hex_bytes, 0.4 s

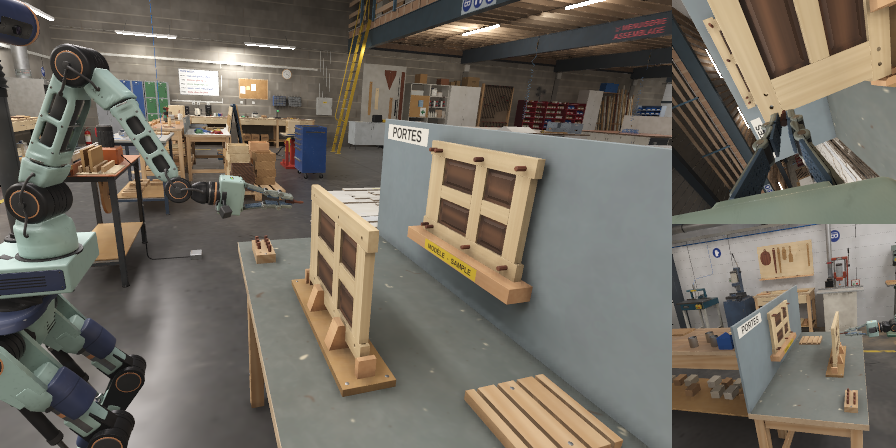R -134 264 1055, 94 14 32, -16 99 4, 12. Base. Camera 564, 1 30 95, 100 -4 0

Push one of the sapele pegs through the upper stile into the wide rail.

840778846963822709FFF800800800
